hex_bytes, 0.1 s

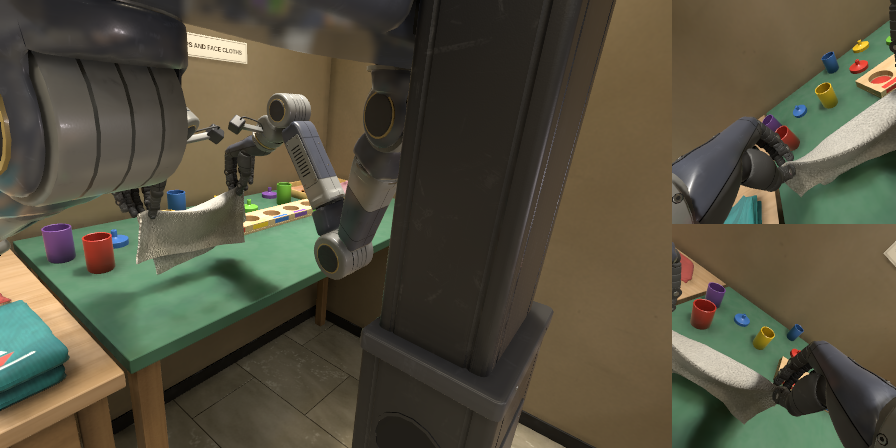R -219 222 850, -15 99 7, -76 -16 63, 4, tips 15 35 125, 22 54 126, 4 55 125, -12 47 122, -28 49 110. L -349 238 696, -10 99 13, 76 16 -63, 3, tips 15 -36 125, 21 -54 126, 4 -54 126, -13 -48 122, -28 -50 110. Base. Camera 417, 2 33 94, 100 -7 0

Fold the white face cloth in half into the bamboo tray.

7C88227E67E98027FCFFF80080080080080080080080080080080080080080080083F7DF802800800800FED800800800800800800800800800800800800800800800800800800
